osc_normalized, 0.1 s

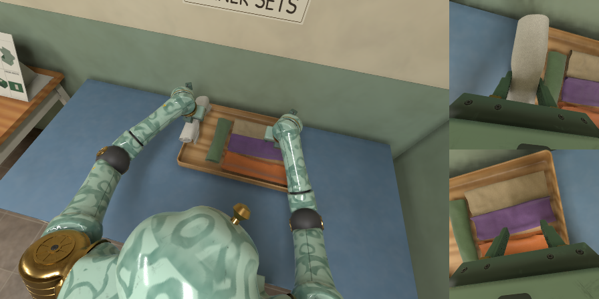R 664 -152 133, 41 0 -91, 0 -100 1, 65. L 698 200 123, 44 -1 -90, 0 -100 1, 47. Base. Camera 110 -39 874, 52 9 -85, 25 -97 5

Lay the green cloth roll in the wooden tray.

[0.000, 0.000, 0.000, 0.000, 0.000, 0.000, -0.18, -0.006, -0.004, -0.028, 0.000, 0.000, 0.000, 0.26, 0.000, 0.000, 0.000]
